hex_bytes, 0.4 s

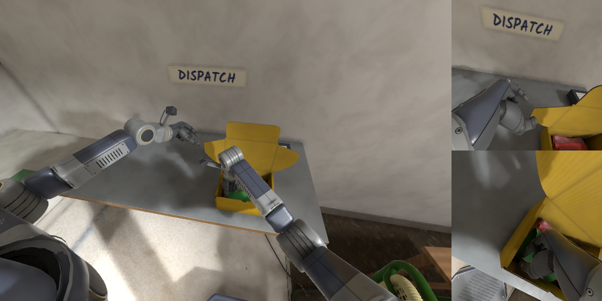R 7 618 387, -8 88 -46, 18 47 86, 2, tips 15 34 124, 16 59 125, 7 43 71, -10 40 64, -21 39 58. L -120 421 536, 70 71 12, 17 0 -99, 24, tips 15 -19 124, 15 -74 125, 6 -43 74, -9 -40 66, -21 -39 60. Base. Head 10 42. Camera 687, 0 67 74, 100 0 0

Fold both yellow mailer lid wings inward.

80D80A7F6800800800F218008008008037EA7F98007FD81D802801812800800800800800800800800800BFA800800800800800800800800800800800800800800800800800800800800
